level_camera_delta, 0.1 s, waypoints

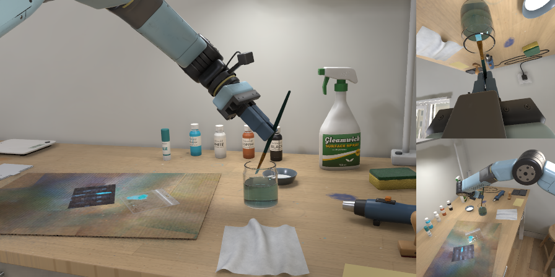R 114 195 864, 61 68 -41, 55 0 83, 8. Camera 357, -1 23 97, 100 5 0

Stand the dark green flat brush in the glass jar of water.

R491543505501500500492
